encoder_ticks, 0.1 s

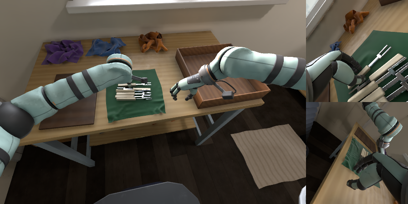R joints 66 82 -59 119 118 -53 -17, 462 -193 72, 1 3 -100, 26 96 3, 30, tips 12 18 105, 17 60 105, 4 61 105. L joints 77 26 -61 84 60 -91 93, 611 -9 15, 0 0 -100, -99 11 0, 16, tips 13 -25 105, 17 -54 105, 3 -54 105. Torso joints 151. Base. Camera 202 -17 488, 52 -14 -84, -18 -98 5
2797,2983,1381,3403,3386,1448,1854,30,12,18,105,17,60,105,4,61,105,2930,2346,1350,3003,2733,1011,3103,16,13,-25,105,17,-54,105,3,-54,105,151,0,0,2048

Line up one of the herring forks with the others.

2797,2982,1381,3402,3385,1448,1854,30,12,18,105,17,60,105,4,60,105,2935,2345,1338,3008,2732,987,3157,8,13,-30,105,17,-50,105,3,-49,105,152,0,0,2048
